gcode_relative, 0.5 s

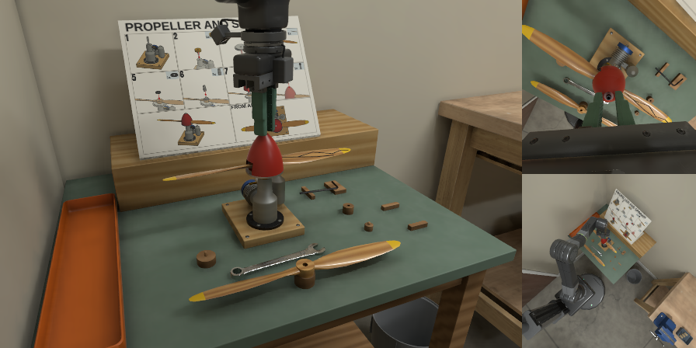R 584 193 205, 0 0 -100, 64 -77 0, 18. Base. Camera 17 411 396, 85 -32 -42, -35 -94 -1

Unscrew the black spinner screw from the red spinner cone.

G91 G1 X0.1 Y0.4 Z0.4 A0.0 B-0.6 C1.8 S0.0
